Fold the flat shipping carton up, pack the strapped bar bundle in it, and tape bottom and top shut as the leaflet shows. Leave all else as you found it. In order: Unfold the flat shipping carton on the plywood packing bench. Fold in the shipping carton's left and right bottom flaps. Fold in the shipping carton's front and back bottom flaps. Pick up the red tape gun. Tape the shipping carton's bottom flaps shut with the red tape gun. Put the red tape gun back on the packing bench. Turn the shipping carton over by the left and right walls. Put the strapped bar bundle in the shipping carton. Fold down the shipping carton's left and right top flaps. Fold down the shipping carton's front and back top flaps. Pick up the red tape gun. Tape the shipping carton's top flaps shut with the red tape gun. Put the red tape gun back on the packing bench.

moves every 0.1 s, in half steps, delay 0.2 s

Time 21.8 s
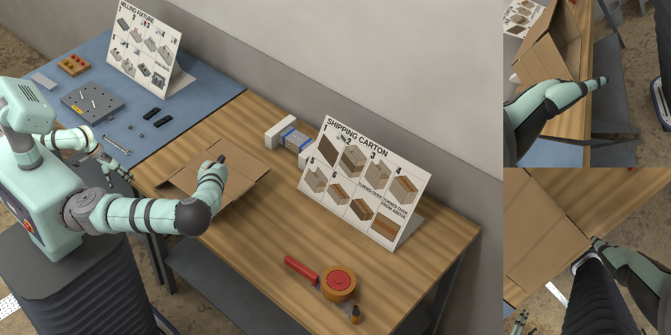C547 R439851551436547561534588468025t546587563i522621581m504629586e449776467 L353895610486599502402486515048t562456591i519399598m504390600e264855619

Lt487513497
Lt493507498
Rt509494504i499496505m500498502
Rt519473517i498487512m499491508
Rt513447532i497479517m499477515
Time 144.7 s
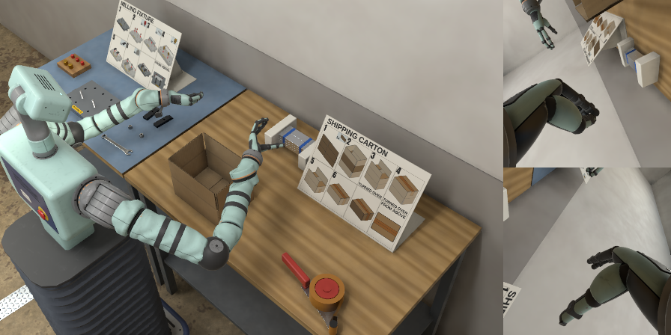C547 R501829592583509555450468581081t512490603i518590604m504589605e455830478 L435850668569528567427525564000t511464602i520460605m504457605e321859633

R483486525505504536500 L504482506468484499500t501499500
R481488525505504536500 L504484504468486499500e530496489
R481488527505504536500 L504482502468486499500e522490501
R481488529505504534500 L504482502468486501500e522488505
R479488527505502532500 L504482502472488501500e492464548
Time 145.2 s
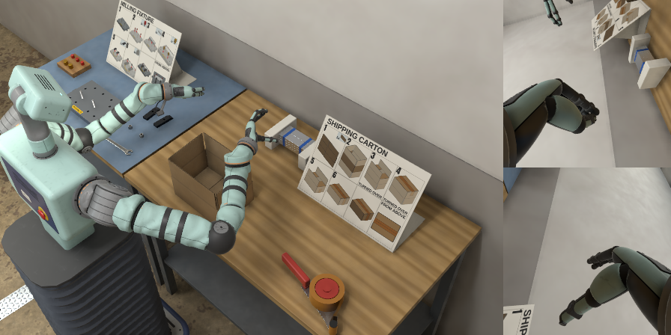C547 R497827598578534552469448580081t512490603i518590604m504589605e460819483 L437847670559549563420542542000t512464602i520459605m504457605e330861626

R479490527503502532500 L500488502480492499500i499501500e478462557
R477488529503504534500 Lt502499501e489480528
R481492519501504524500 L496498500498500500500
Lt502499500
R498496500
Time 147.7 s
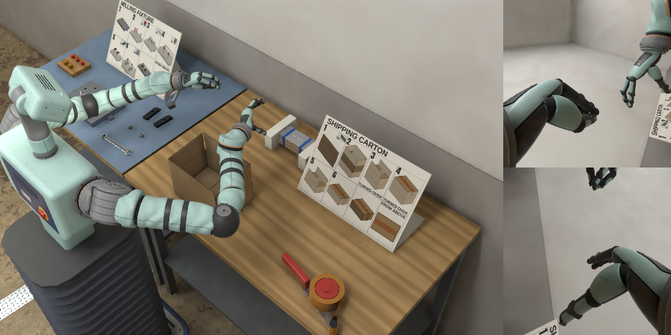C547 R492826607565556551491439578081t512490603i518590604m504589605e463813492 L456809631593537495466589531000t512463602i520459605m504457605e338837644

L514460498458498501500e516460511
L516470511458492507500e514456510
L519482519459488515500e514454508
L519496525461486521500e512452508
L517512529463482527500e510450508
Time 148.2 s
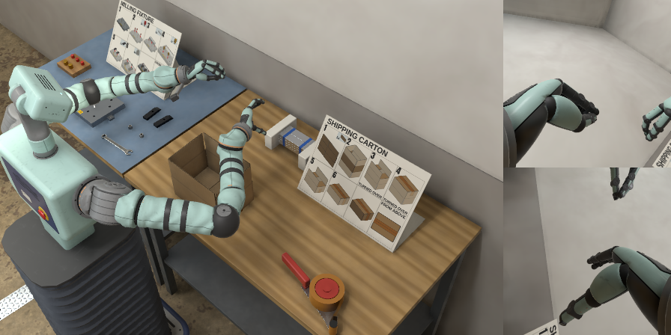C547 R492826607565556551491439578081t512490603i518590604m504589605e463813492 L462799630593534484465594495000t512463602i520458605m504457605e342824648

L513522532465480531500e508448508
L505530534467480535500e508450506
L499538532471480539500e502446506
L491542528473480543500e504446504
L481546523474482545500e506450502
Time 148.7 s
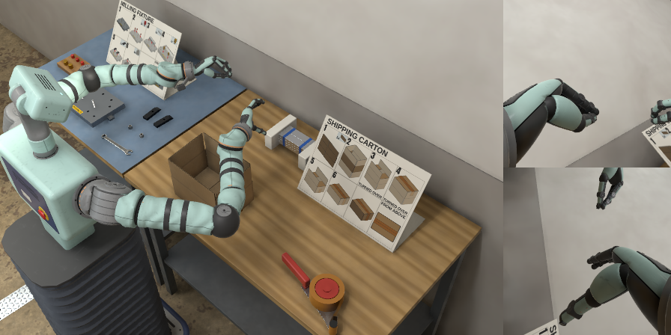C547 R492826607565556551491439578081t512490603i518590604m504589605e463813492 L466806639583554485445573459000t512463602i520458605m504457605e345811651

L475546517476484545500e504452500
L470542513479486543500
L464538507479490543500
L460532505481492541500
L460526501483494537500e498462498
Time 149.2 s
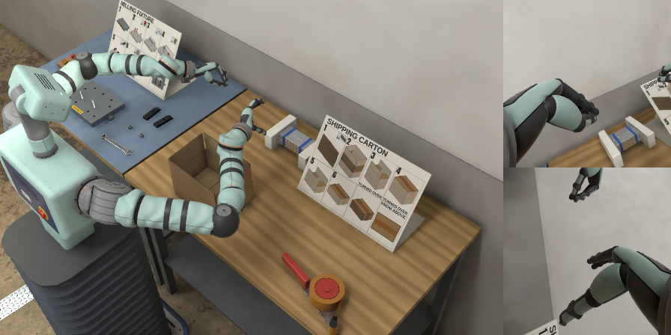C547 R492826607565556551491439578081t512490603i518590604m504589605e463813492 L460820644558579481431535437000t512463602i520458605m504457605e345799651

Re502494502 L460520495483496533500e502464496
L462516493483496529500e502472496
Re500494504 L466508493485498526500e502474494
L468508493489500522500e502484496
L474506493491500518500e504490496
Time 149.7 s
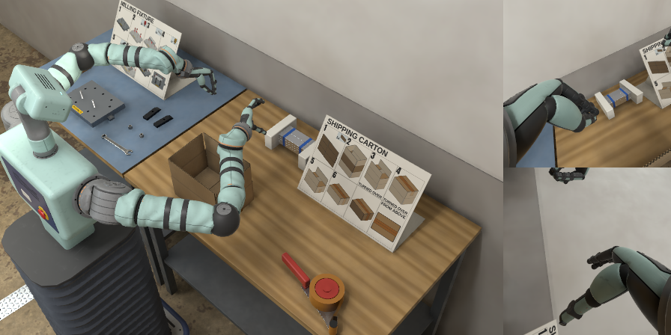C547 R492826607565556551491439578081t512490603i518590604m504589605e463812492 L449827644532590469428502430000t512463602i520458605m504457605e344789651

L480500495492500514500e504490496
L486498496494500510500e502490496
L490498498e504498498
hold
hold
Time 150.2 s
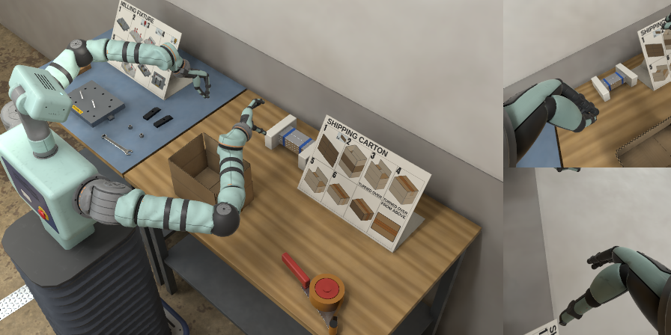C547 R492826607565556551491439578081t512490603i518590604m504589605e463812492 L444829642520591463429487431000t512463602i520458605m504457605e343785651

hold
Li500501500
Lt501510503i502489502m499495501
Lt501534503i503467503m499475503
L496496498t501556495i503446495m499449496
Lt499555487i500442485m500441486
Lt499539485i497459482m501458485
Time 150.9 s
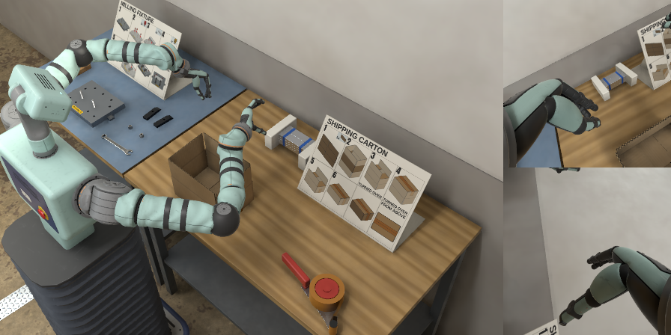C547 R492826607565556551491439578081t512490603i518590604m504589605e463812492 L444829642520591463429487431025t513480606i522441609m503444608e343785651

Lt500521487i497480488m501479489
Lt501509492i497494494m501492494
Li498497497m500495497
R492496502500500504500 Lt500497502i498509505m500504503
R480496511495506518500 Lt500491508i499513509m500511509
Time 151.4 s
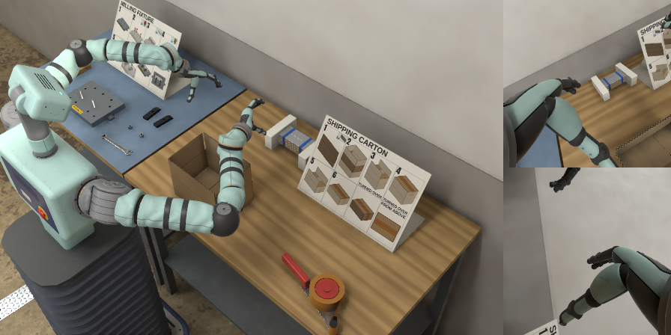C547 R492826607565556551491439578081t512490603i518590604m504589605e463812492 L444829642520591463429487431081t513530590i519392592m504392593e343785651

R469496519493512530500 Lt499489509m500512509
R465496523491512532500 L496496500t500490507i500510507m500512508
R463496523491512532500 Li500505503m500506503
R463496521491512534500 Lt500495502i500504502m500505502
R465496521491512534500 Lt500495503m500502501
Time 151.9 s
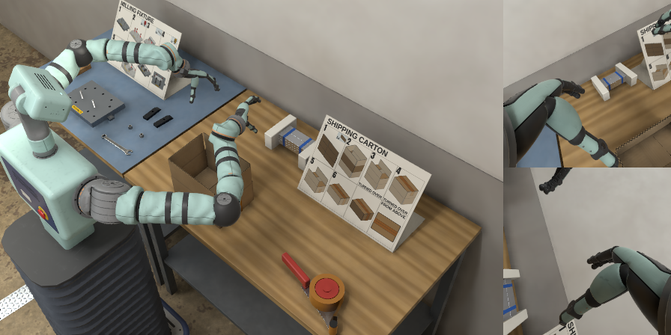C547 R486827611555571543510443581081t512490603i518590604m504589605e464808498 L444829642520591463429487431081t513520598i518405601m504404602e343785651

R467496521491512532500 Lt500497502i500504502m500502501
R467496519491512532500 Lt500506496i499500500m500499500
R465498521491512534500 Lt500501499i499500500m500500501
R467498521491512534500 Lt500498501i500499499
R467496521493512532500 Lt501495503
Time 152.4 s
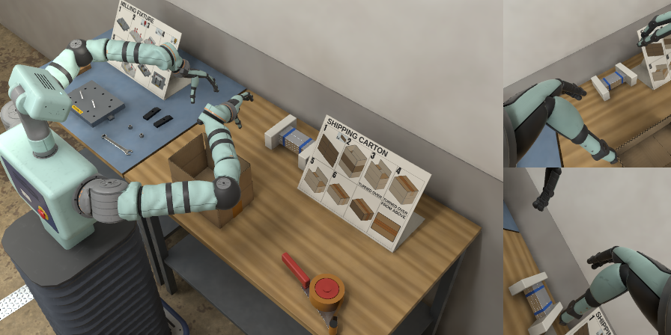C547 R476827616534589532536457583081t512490603i518590604m504589605e464804508 L444829642520591463429487431081t513518600i518409603m504407603e343785651

R467496521493512532500 Lm500501500
R467498521491512532500 Lt500498501
R467498519491512532500
R467498519491514532500
R467500519491514532500
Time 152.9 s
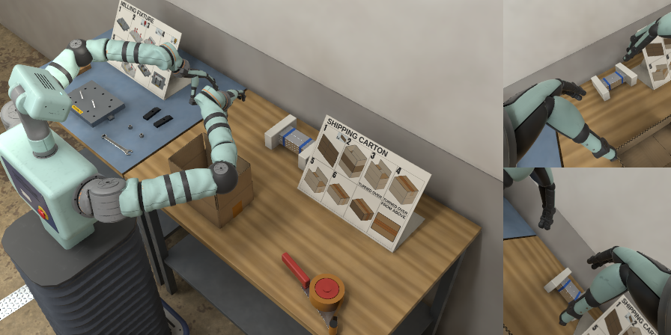C547 R467828622507597522556478580081t512490603i518590604m504589605e463801520 L444829642520591463429487431081t513514602i518408602m504408604e343785651

R467498521493512534500
R469498521493512534500
R469500519493512532500
R471500515493510528500
R484498507495506516500
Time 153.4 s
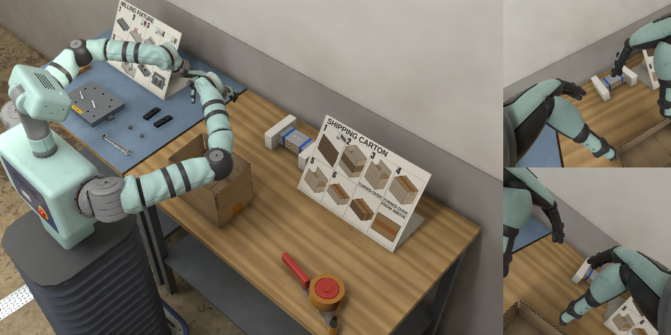C547 R458829628478596515568505573081t512490603i518590604m504589605e459798530 L444829642520591463429487431081t513513602i518408602m504408604e343785651

hold
R498496498
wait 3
R500498498
R500500498
hold
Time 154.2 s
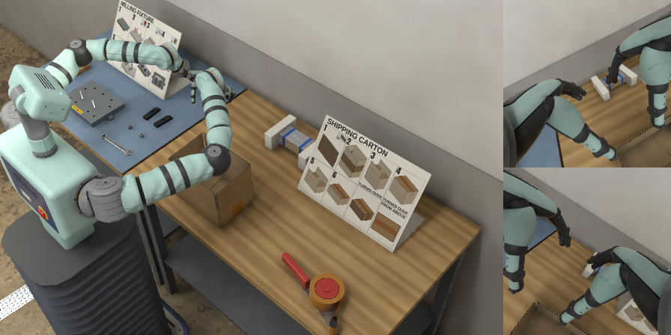C547 R455829630469594513570514570081t512490603i518590604m504589605e458798534 L444829642520591463429487431081t513513602i518408602m504408604e343785651

hold
hold
B503496500
B510487500
B518476500
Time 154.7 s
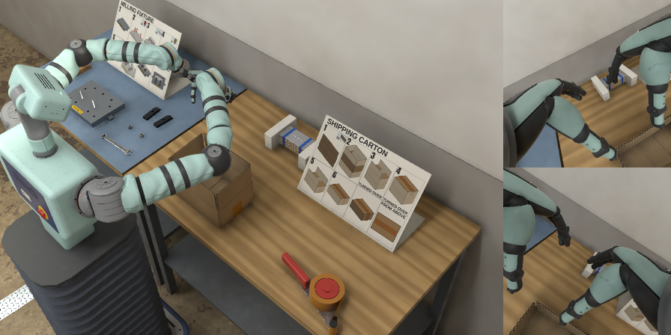C547 R455829630469594513570513570081t512490603i518590604m504589605e458798534 L444829642520591463429487431081t513513602i518408602m504408604e343785651

B526467500
B531460500
B535455500
B536453499
B534455499
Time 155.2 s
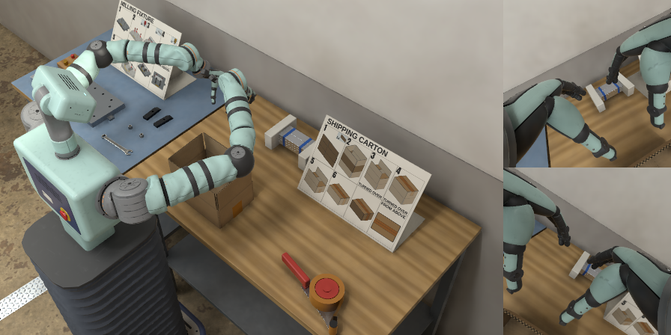C547 R477829627469594513570514570081t512490603i518590604m504589605e476798531 L465829639520591463429487431081t513513602i518408602m504408604e362785648

B530461500
B524469500
B516479500
B508490500
hold
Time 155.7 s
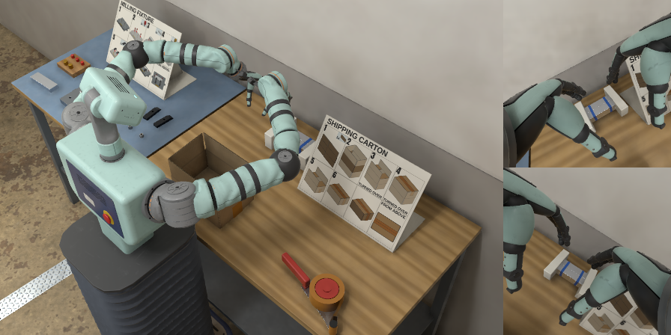C547 R504830623469594513570514570081t512490603i518590604m504589605e504798527 L492829635519591463429487431081t513513602i518408602m504408604e389785645

hold
hold
hold
hold
hold
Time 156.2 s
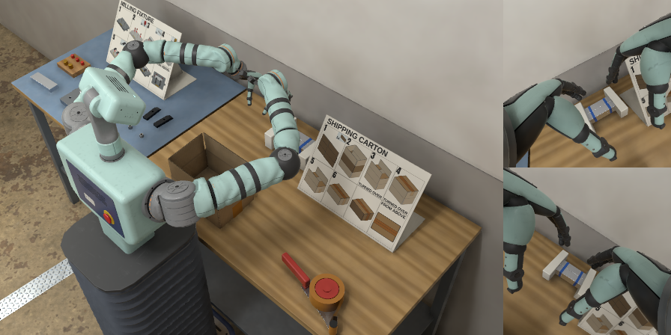C547 R503829623469594513570513570081t512490603i518590604m504589605e507798527 L491829635520590462429487431081t513513602i518408602m504408604e392785644

hold
hold
hold
hold
R498502498 L498502498
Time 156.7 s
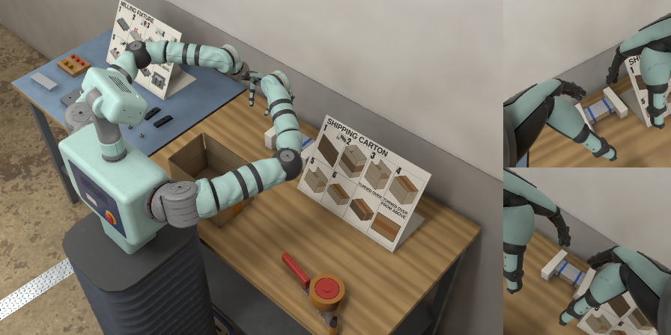C547 R505829623469594513570514570081t512490603i518590604m504589605e507798527 L493829635520591463429487431081t513513602i518408602m504408604e392785644

R500514498e500518504 L500514498e506528502
R500524500e502532506 L500524498e506546504
R500534500e504542506 L500536500e506554506
R498542500e506546504 L498542500e506556508
R498548500e506550504 L498548500e504558508
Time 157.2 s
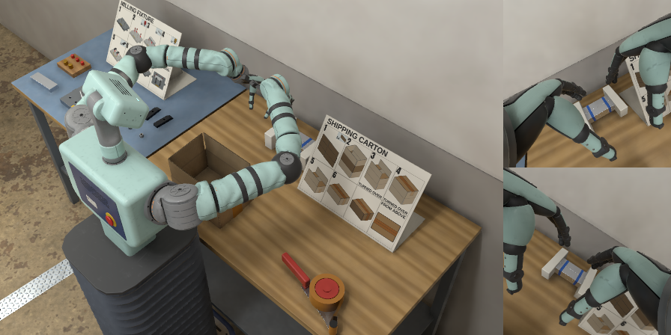C547 R504834623469594513570514570081t512490603i518590604m504589605e507801527 L493834635520591463429487431081t513513602i518408602m504408604e393790645

R498542498e506544504 L498542498500500500500e506552508
R498532498500500500500e506538504 L498534498e506546506
R498532496e506538506 L496532498e506544508
R498532498e508538506 L498530498e506542508
R498534500e508542506 L498534498e506546508
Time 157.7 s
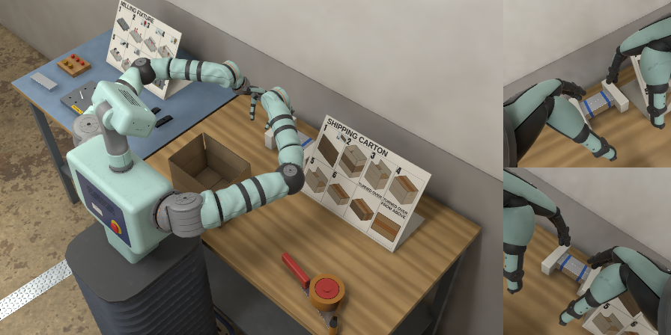C547 R505846623469594513570514570081t512490603i518590604m504589605e509813527 L493846636520591462429487431081t513513602i518408602m504408604e393804647

R498534500e508542506 L498536498e506548508
R498532498e508538504 L498532500e506542508
R498532498e508538504 L498532498498500500500e506542508
R496528498e508536506 L498528496e506540508
R498528498e510534506 L498528498e506540508
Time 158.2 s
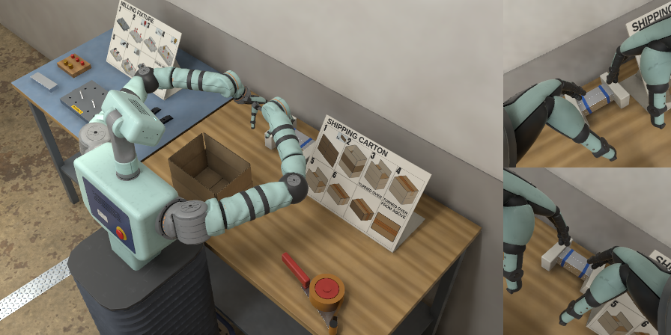C547 R505857623469594513570514570081t512490603i518590604m504589605e512824528 L493857636520591462429487431081t513513602i518408602m504408604e394816650

R498534498498500502500e510538506 L498534500e508544510
R498536498e512542506 L498536498e508546512
R498536500500500500500e512544506 L498538498e508548512
R498538498e512544504 L498538498e508548512
R498532498e512540504 L496532498e508546512
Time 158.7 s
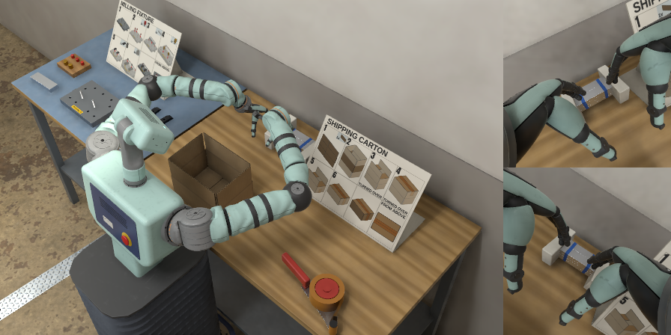C547 R505867623468594512570515570081t512490603i518590604m504589605e515834528 L493867635520590462429486431081t513513602i518408602m504408604e394827653

R496530498e512538506 L496530498e508544512
R496530498e514538506 L496530498e508544512
R498524498e514536506 L496524498e510544514
R498514498e512526504 L498514498502500500500e508534510
R496502498502500498500e506510502 L498502498e506518504
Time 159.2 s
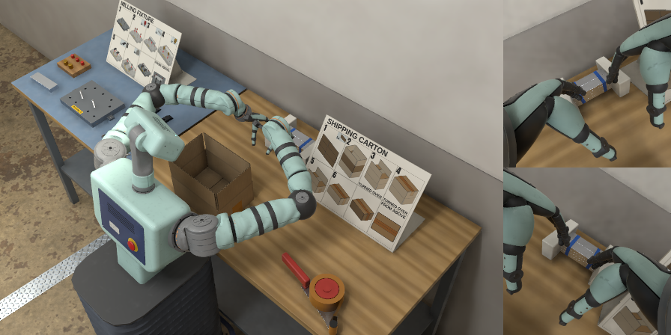C547 R505877623469594513570514570081t512490603i518590604m504589605e518845529 L493877635520590462429486431081t513513602i518408602m504408604e395839657

R496494496 L496494496
hold
hold
hold
R521502525 L521502523
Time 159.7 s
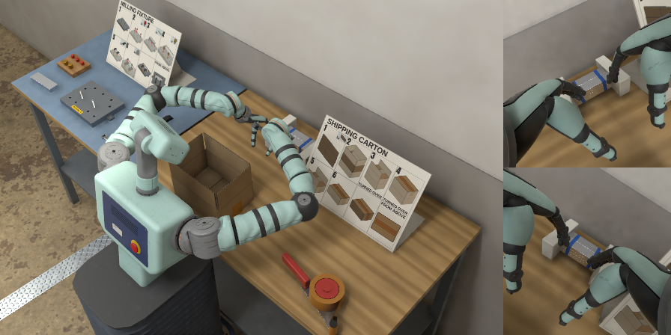C547 R504877623470594514571513570081t512490603i518590604m504589605e520847529 L492877635520591463429487430081t513513602i518408602m504408604e396843659

R542502547 L545502545
R554502560 L556502562
R560502566500500500500 L560504568500500498500
R564504568 L564504568
R564508566 L564506566
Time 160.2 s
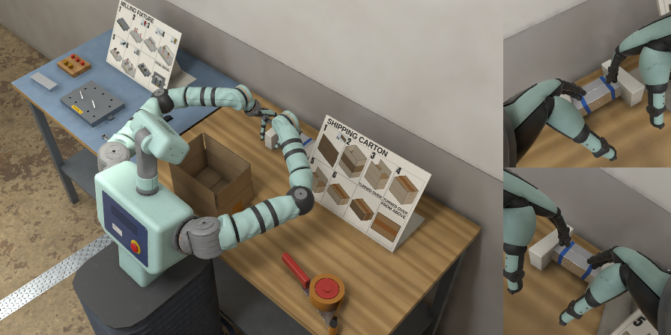C547 R514878634469594512570514570081t512490603i518590604m504589605e517849536 L503878646519591462429486431081t513513602i518408602m504408604e402845656

R554514556 L556510556
R543516543 L543516543
R523510523 L521510523
L504502506
L496498498
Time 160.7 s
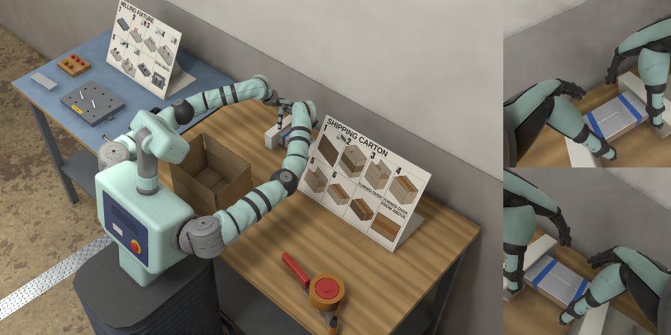C547 R529882649468594512570515570081t512490603i518590604m504589605e506849555 L518881661519590461429486431081t513513602i518408602m504408604e419848643

hold
hold
hold
hold
R496498496 L496498496
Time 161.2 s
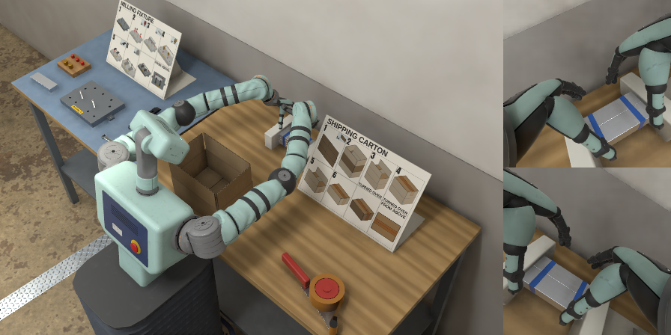C547 R530882649469594513570514570081t512490603i518590604m504589605e505849556 L518882661520590462429487431081t513513602i518408602m504408604e420848642

hold
L494498496
hold
hold
R498526496 L496526498
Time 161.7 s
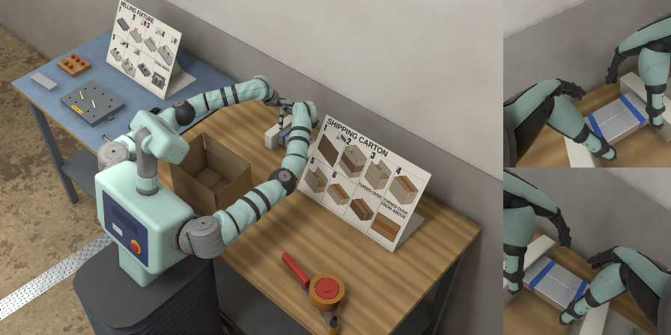C547 R530882649469594513570514570081t512490603i518590604m504589605e505849556 L518882661520591462429487431081t513513602i518408602m504408604e420848642

R498554496 L496556498
R498564498 L496564498
R498560498 L496560500
R498546496 L496546498
R496530496 L494530496
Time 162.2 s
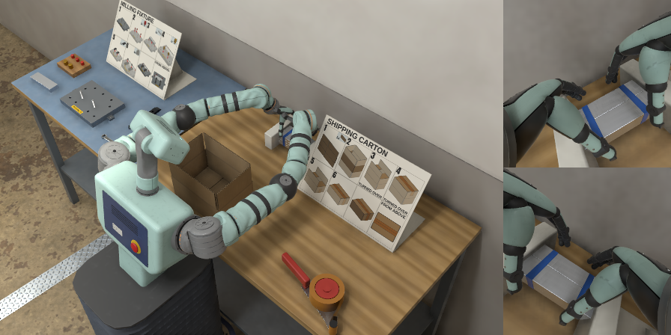C547 R530894649469594513570514570081t512490603i518590604m504589605e505855556 L518894661520590462429487431081t513513602i518408602m504408604e420854643

R496514496 L494514496
hold
hold
Rt500504501i500497501m500497500 Lt500497501m500503501
Rt500506501i500495501m500495500 Lt500495502i500502502m500505501
hold
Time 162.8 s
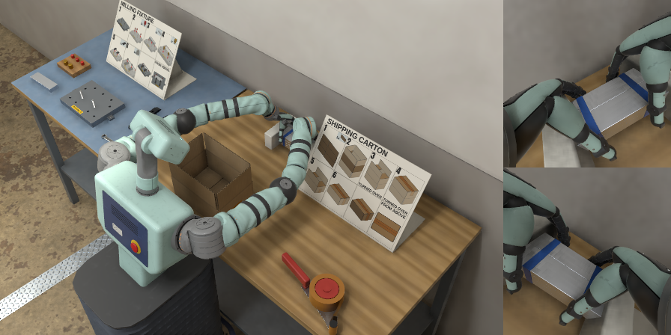C547 R530900649469594513570514570081t512490603i518590604m504589605e505859555 L518900661520590462429487431081t513513602i518408602m504408604e420858643

Ri500494501m500495500 Lt500496501i500504502m500504500
Ri500494500m500495500 Lt499497501i500506502m500506500
Rt500497500m500495500 Li500505502m500506501
Ri500496500m500495500 Lt500496500i500504500m500506500
Rt500497500i500496500m500495500 Lt500494500m500506500
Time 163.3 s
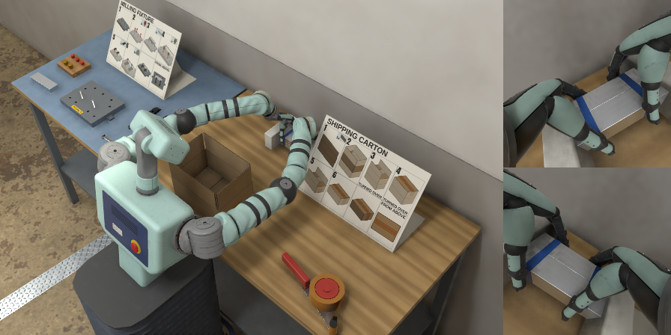C547 R530900649469594513570514570075t512495604i518582606m504583605e505859555 L518900661520591462429487431081t513508604i518413605m504414605e420858643

Ri500495500m500495500 Li500502499
R496496496t500501500i499500500m499500500 Lt500495500i500504500m500505500
Rt500513503i499493501m500496500 Lt500494500i500505500m500505500
Rt501527503i499485500m500492499 Lt500494500i500506500m500505500
Rt501535501i500478499m500488499 Lt500494500i500505500m499500500
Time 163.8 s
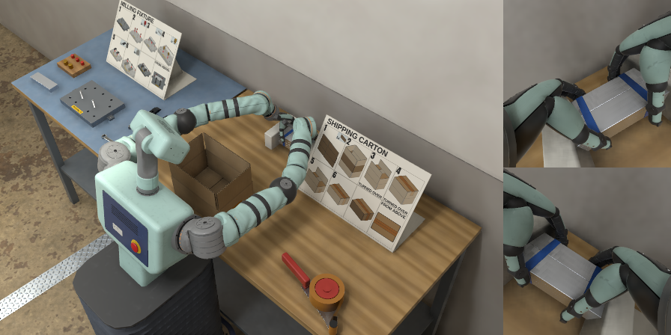C547 R530900649469594513570514570073t513492604i518577605m504578605e505859555 L518900661520590462429487431068t513501604i518419605m504422605e420858643

Lt500499500i500505500
Rt501529499i500477498m500488499 Lt500493500m500503500
Rm500487499 Lt501480499i500512500m500509499
Lt502468496i500520499m500513499
Lt502465495i499522499m500513499
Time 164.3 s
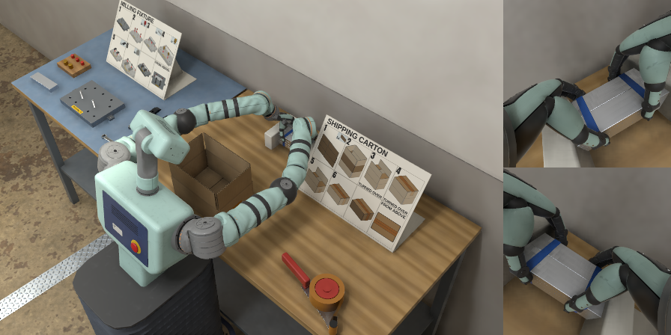C547 R530900649469594513571513570061t513503606i518576606m503577605e505859555 L518900661520591462429487431062t513498604i518424605m503422605e420858643

Lt502465494i499523498m500514499
hold
Lm500514498
Lt503465493
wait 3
R496496496
R494494496 L494496498
hold
hold
R496488496 L494488498
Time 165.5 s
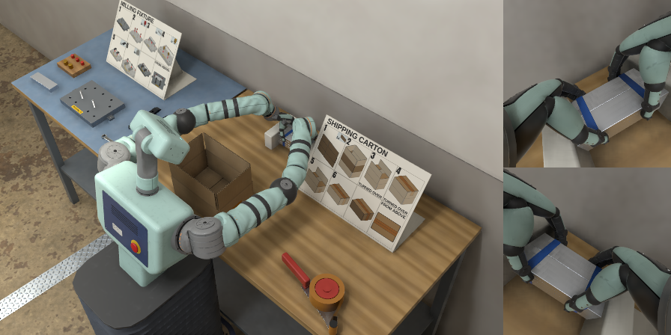C547 R530900649470594513571513570060t513504606i518576606m503577605e506859555 L518900661520591463429487431059t512495605i517425605m503424605e419858643

R496482494 L494482498
R494472494 L494472496
R492462492 L490462494
R485454483 L482454485
R475452473 L475450475e479476519
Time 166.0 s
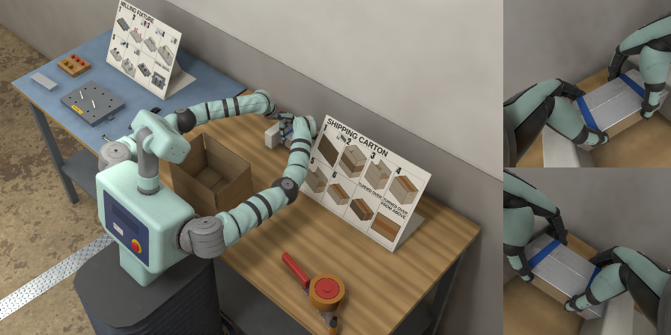C547 R530898650469594513571514570060t513504606i518576606m503577606e506858555 L518898662520590462429487431058t512495605i517425605m503424605e419857643

R463454463e527482465 L463452465
R454452450 L452458452
R444460440 L440466442
R436468434 L434472436
R434480430 L432478434
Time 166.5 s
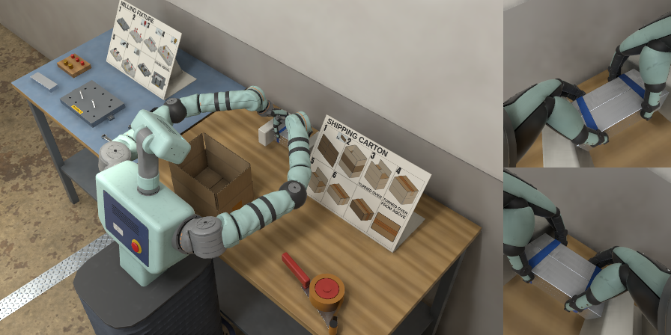C547 R523888642470594513571513569060t513504606i518576606m503577606e513854545 L511889654520591463429487431058t512495605i517425605m503424605e410852652

R436484428 L434484432
R440488428 L438490430
R446490430 L444492432
R458492441 L456492443
R469492455t499526498m501487498 L467494457
